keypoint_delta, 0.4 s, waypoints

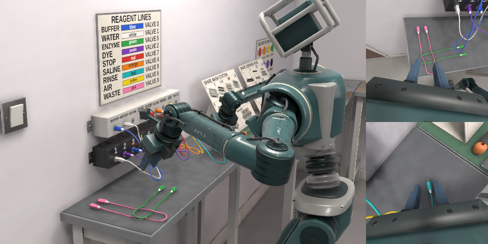R 149 590 1949, -25 83 50, 90 1 43, 31. L -94 477 1277, -40 81 42, 72 -1 70, 30. Base. Camera 1516, 0 26 96, 100 -1 0

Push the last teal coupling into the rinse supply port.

R499510501502500500502500500 L500500500
